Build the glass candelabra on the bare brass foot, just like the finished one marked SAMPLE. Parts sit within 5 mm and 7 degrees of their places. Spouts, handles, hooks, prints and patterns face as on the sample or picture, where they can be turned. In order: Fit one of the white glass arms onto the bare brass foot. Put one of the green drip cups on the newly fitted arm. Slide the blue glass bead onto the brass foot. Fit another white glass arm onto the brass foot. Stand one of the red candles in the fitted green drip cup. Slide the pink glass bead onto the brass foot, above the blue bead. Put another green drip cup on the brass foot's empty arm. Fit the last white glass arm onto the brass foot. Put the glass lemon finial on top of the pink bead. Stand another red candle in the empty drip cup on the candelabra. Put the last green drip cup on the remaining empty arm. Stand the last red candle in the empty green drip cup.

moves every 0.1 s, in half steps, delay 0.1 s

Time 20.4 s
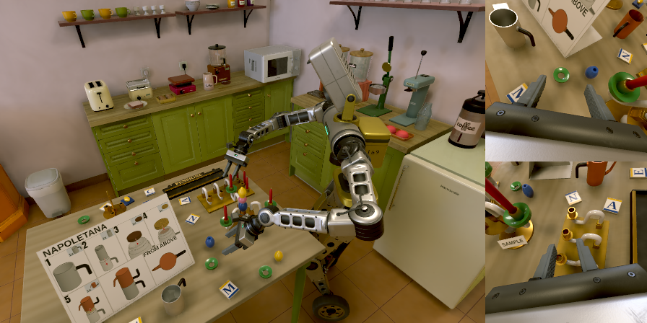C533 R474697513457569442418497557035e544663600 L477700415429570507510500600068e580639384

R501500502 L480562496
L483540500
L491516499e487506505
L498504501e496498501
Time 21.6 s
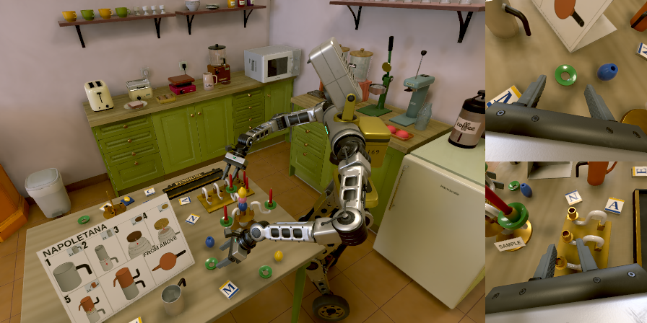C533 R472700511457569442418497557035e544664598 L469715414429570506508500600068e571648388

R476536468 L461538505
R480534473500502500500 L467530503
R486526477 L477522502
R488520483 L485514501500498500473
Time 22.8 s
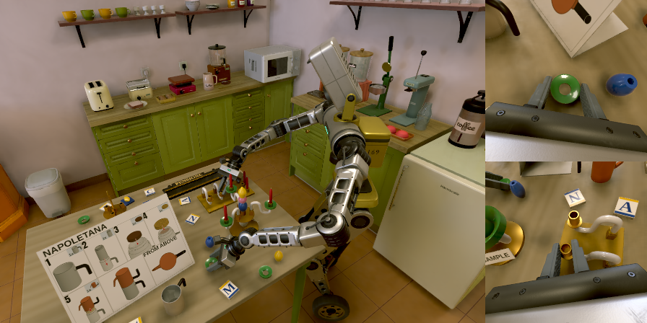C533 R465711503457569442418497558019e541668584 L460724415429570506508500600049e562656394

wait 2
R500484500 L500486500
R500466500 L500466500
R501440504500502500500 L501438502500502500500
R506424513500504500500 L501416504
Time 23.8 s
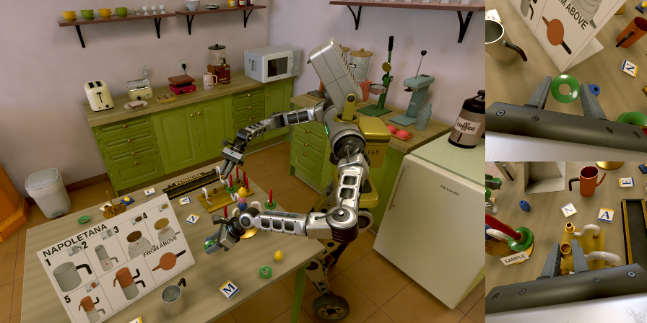C533 R469688511450569447425497566019e540660594 L461698418429570508511500599049e566647389

R531428565499526498500 L510400522500508500500
R532432567499526498500 L513400525500508500500
R533436571499526498500 L516402533500508500500
R534436573500526500500 L519408542500508500500
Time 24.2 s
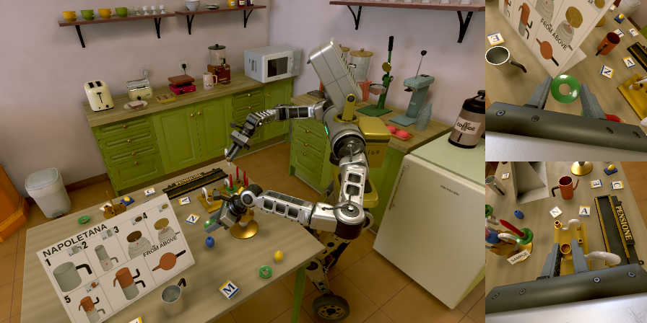C533 R476673526441569457439498579019e545654607 L464676423430570512517500599049e568641388

R535440577500526500500 L524414551500508500500
R536444579499524498500 L529422560502508499500
R538446580497524499500 L534432569502508499500
R539448582497526499500 L537440576500508500500
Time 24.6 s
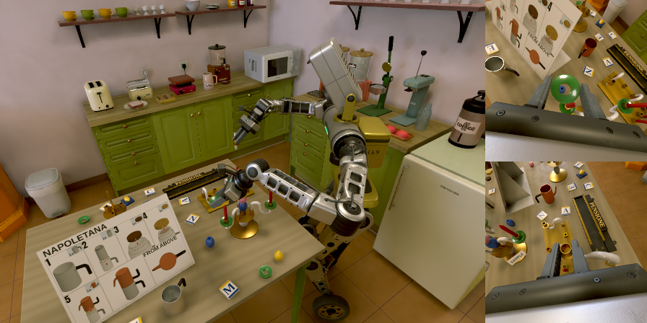C533 R484659542434568468455499590019e551649617 L469658435431570517523500597049e567638388

R540452584500526500500 L541450581500506500500e475488509
R541454583499526498500 L542458585500506500500
R538458580499524498500 L545468588500508500500
R534464573500522500500e548474536 L546476590500508500500
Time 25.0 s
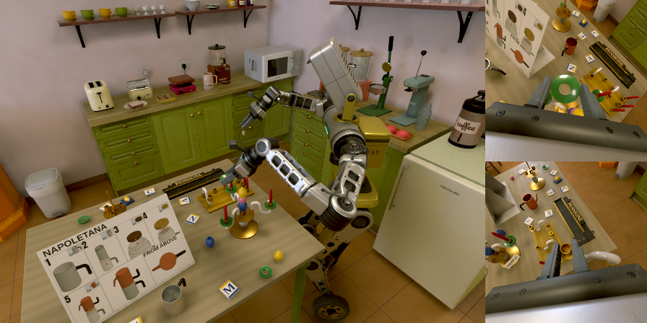C533 R493649560429568481474500597019e561643627 L479647453431570520528500596049e561636391

R528474556500516500500 L543484587500508500500
R519482538499510498500 L541488581500508500500
R508492518499506498500 L530492562
L520496540
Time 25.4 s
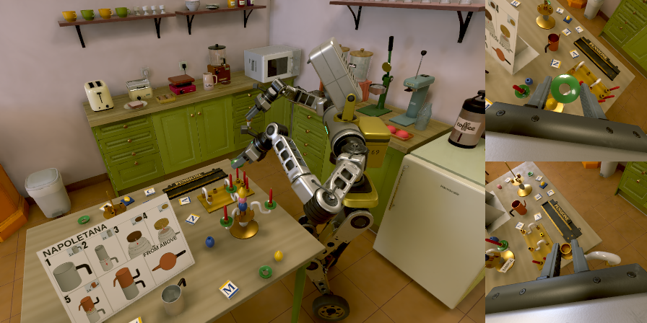C533 R499644571428569488484500599019e570639633 L488644471432570524533500594049e552635396

L511500519501502497500
hold
hold
hold
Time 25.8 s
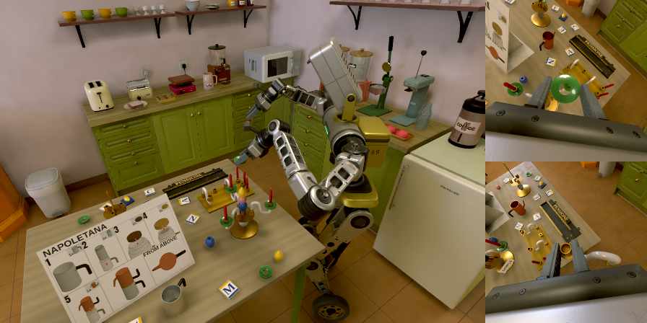C533 R499644571428569489485500599019e570639633 L490644475433570524534500594049e548635399

B500500495
B499500485
B499500475
R501498502 L499500503 B499500465
R501498502 L499500503 B498500456
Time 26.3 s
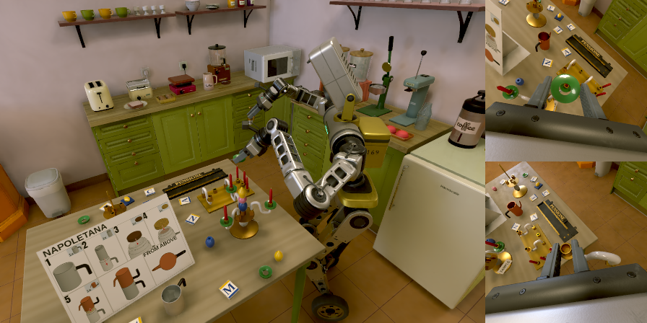C533 R501644576428569492489500599019e575639635 L489644479435570527538499593049e544635401

R501500502 B498500447
B498500440
R501500502 L501500502 B497500434
B497500429
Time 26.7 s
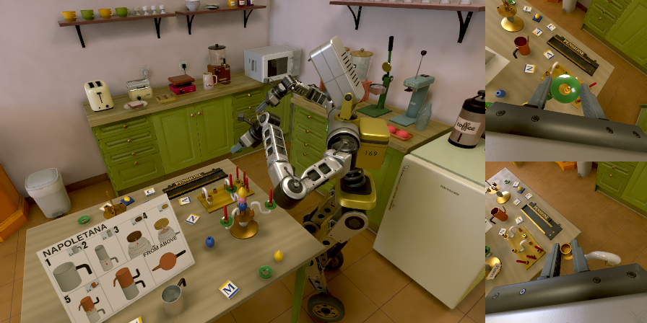C533 R514644592427569503505500600019e596639639 L486644499440571537552499586049e528635414

B497500424
B497501422
L500500500501502502500 B497501421
L500498500 B497500421
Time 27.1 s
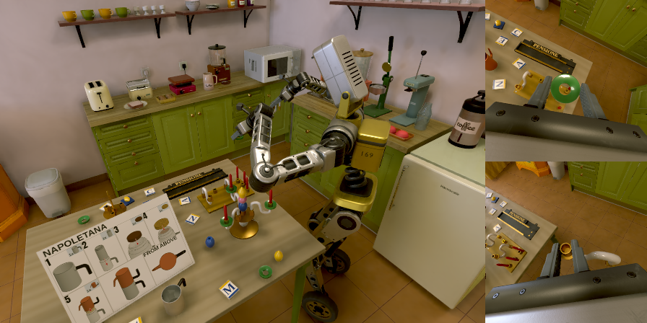C533 R536644613430569519527500596019e627639639 L488644528449571550570499572049e510635435

B497500422
R502500501 B497500425
B497500429
B498500435
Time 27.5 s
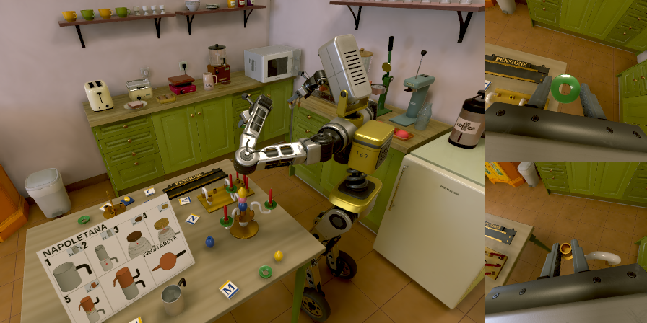C533 R563644627436569535549500587019e658639632 L497644557463570561585500553049e496635461

B498500442
B498500450
R498500499 L499500497 B498500458
B499500467
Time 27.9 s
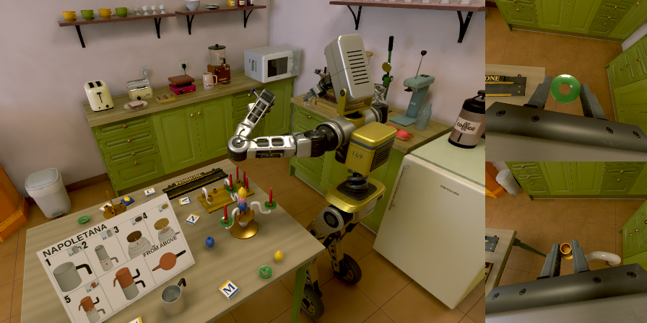C533 R586644634444569546564500577019e680639622 L508644577474570567593500536049e490635482

B499500477
R498500499 L498500499500498500500 B500500488
R496500499 L499500497
hold
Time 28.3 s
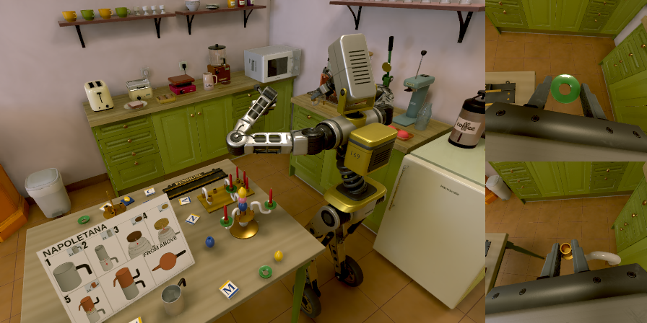C533 R596644636447569550569500572019e688639616 L513644584479570568595500530049e488635492

hold
R502498501
hold
hold
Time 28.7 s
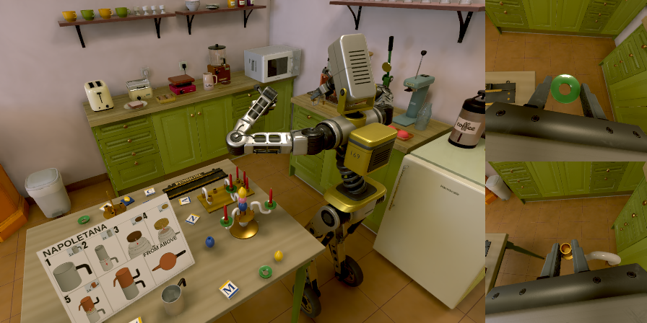C533 R595644636447569550569500572019e687639617 L513644584479570568595500530049e488635491

hold
B501500500
B506500499
B513500499
B521500498
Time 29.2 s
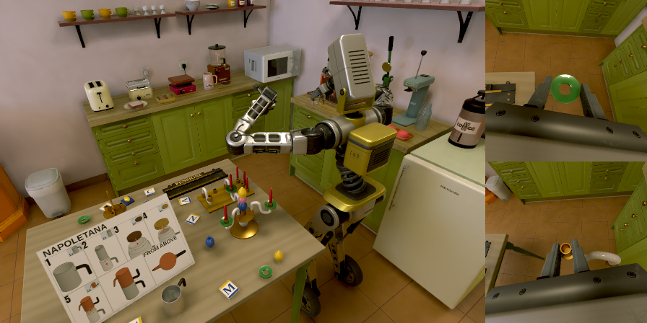C533 R595643637447568551569500572019e687639617 L512643585479570568595500530049e488635492

B528500497
B535500496
B541500496
B547500495
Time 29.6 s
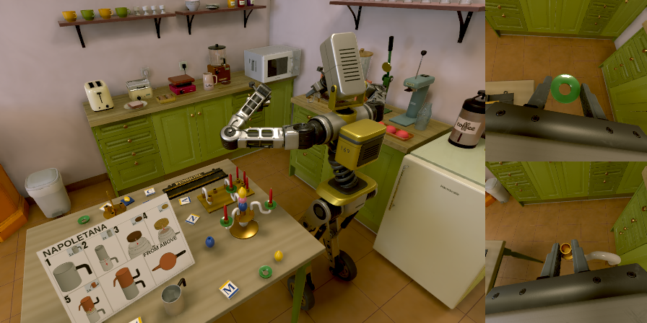C533 R590643646448569551570500571019e682639627 L507644595479570569596500529049e481635503

B552500495
B557499494
B561499494
B565500493
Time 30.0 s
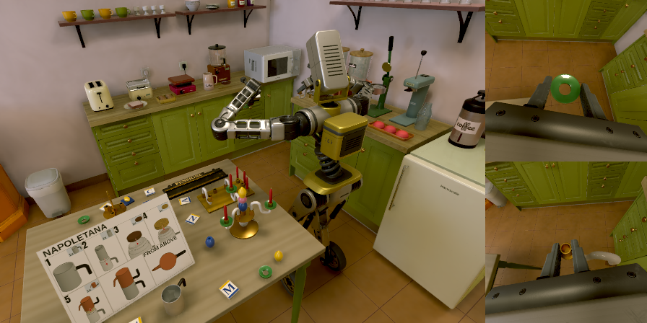C533 R579643669449569552571500570019e672639645 L495644619481570569596500528049e470635524

B568500493
B570499493
B571499493
B571500492
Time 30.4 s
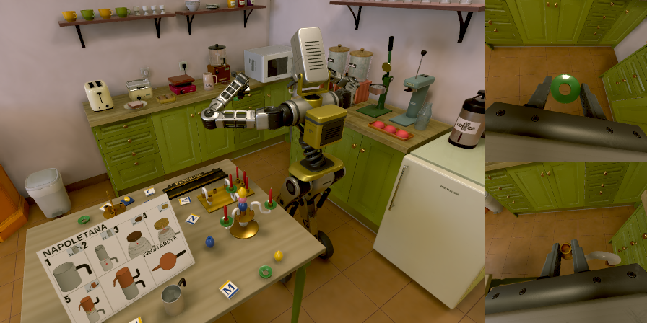C533 R567643696450569553573500569019e660639669 L482644648482570569597500525049e455635553

B571500492
B570500493
B568499493
B566499493
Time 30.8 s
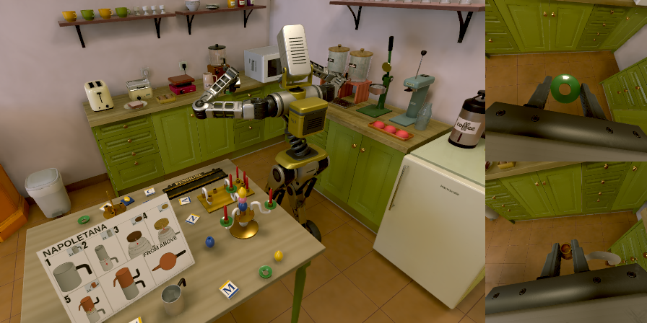C533 R555644723451569554574500567019e647639695 L469644677484570570597500523049e440635583

B563500494
B559500494
B554500494
B549499495
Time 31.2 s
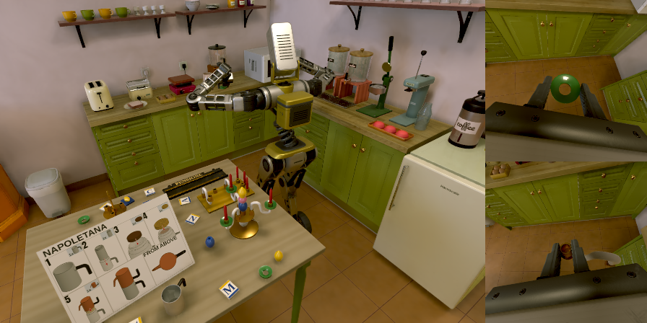C533 R545644748452569555576500565019e637639718 L458644703485570570598499521049e427635611

B544500496
B538500496
B531500496
B524500497
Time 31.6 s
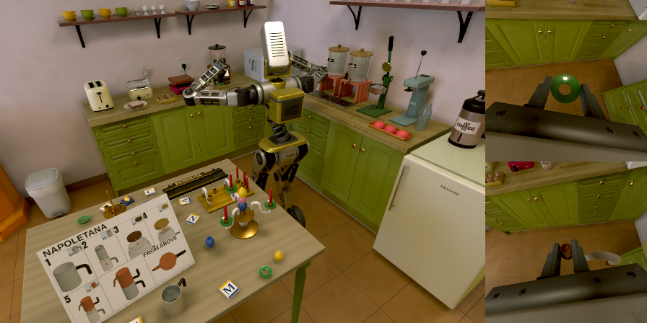C533 R538644764453569555576500564019e629639734 L451644721486570570598500520049e418635630

B517500499
B509500499
hold
hold
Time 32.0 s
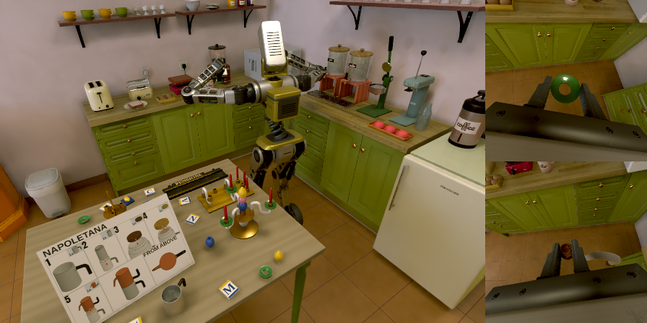C533 R536644770453569556577500564019e626639741 L449644728486570570598500520049e415635638

hold
hold
hold
hold
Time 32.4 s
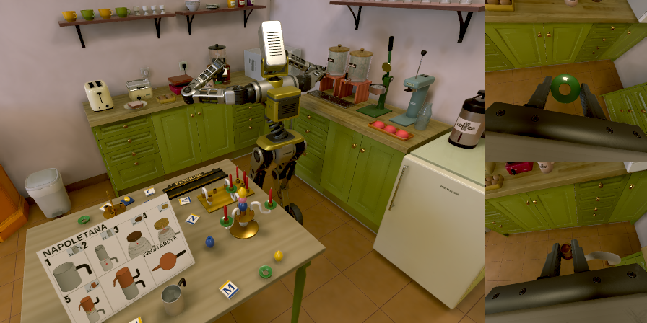C533 R537643770453569556577500564019e627639741 L449644727486570570598500520049e415635638

hold
B501500502
B503500505
B507500509
B510500514
B513500518
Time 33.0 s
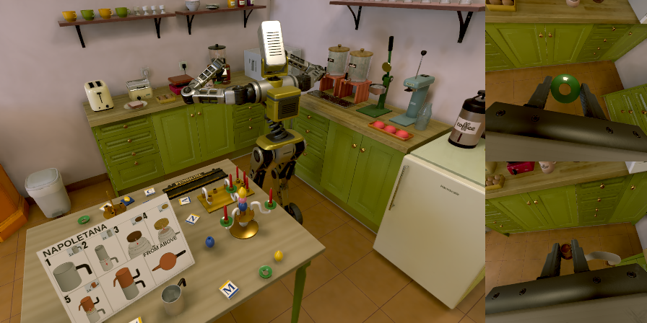C533 R534643771452569555576500565019e625639743 L448644727485570570598500521049e414635637

B516500522
R498500500 B519501526
B521501530
L498500499 B524501534
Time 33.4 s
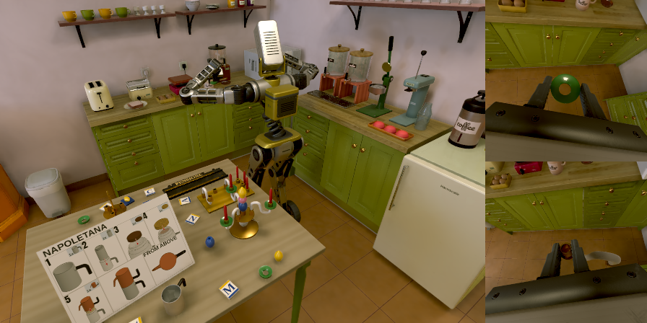C533 R523643776449569552571500570019e614639754 L439644726481570569596500527049e411635635

B527501538
B529501542
L498502499 B532501546
B535501550
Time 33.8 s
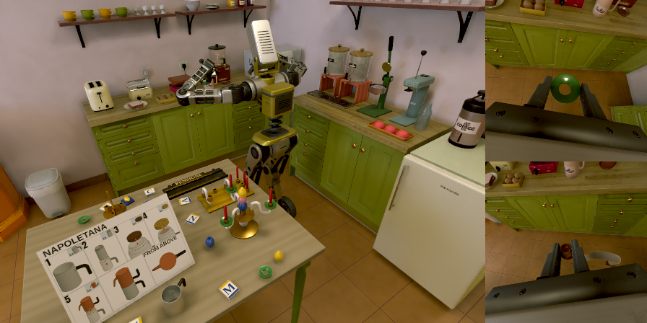C533 R502644783443569546563500578019e595639772 L424644724473570566592500538049e408635630

B537502553
R497500501 B539502556
B542502559
B544503562
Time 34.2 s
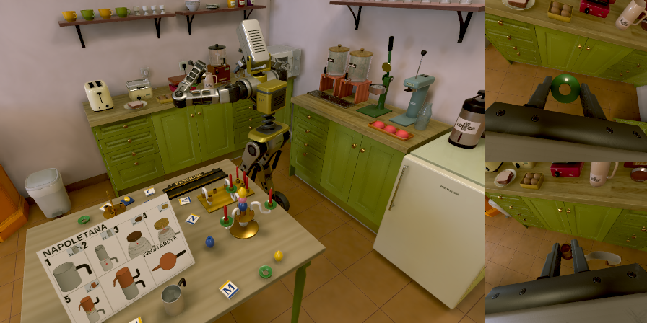C533 R472643788437569536550500587019e566639792 L405644717463570561585500552049e403635622

B546503565
B548503568
B550503571
B551504573
